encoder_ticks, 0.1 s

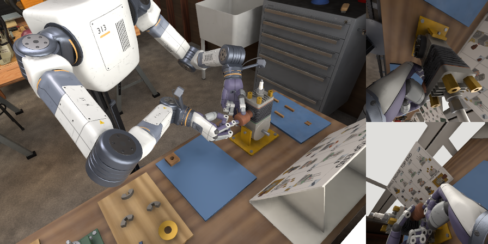R joints 67 25 -113 115 -20 -93 -155, 532 -18 146, 77 63 -13, 60 -77 -21, 0, tips 21 45 81, 17 48 125, 6 44 75, -10 40 66, -22 39 59. L joints 27 23 -30 107 58 -76 158, 547 13 146, 42 -90 -13, 12 -8 99, 36, tips 15 -21 124, 23 -72 125, 7 -72 125, -10 -43 56, -22 -42 51. Torso joints 802. Base. Camera 660 -576 668, -37 65 -67, 91 41 -10
2806,2338,758,3362,1819,986,286,0,21,45,81,17,48,125,6,44,75,-10,40,66,-22,39,59,2350,2306,1710,3265,2707,1182,3841,36,15,-21,124,23,-72,125,7,-72,125,-10,-43,56,-22,-42,51,802,0,0,2048

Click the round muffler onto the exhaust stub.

2807,2326,763,3349,1826,995,283,0,22,45,81,17,47,125,6,44,75,-10,40,67,-22,39,59,2350,2307,1711,3263,2714,1183,3834,21,13,-34,121,22,-63,124,7,-65,123,-10,-43,56,-21,-42,51,802,0,0,2048
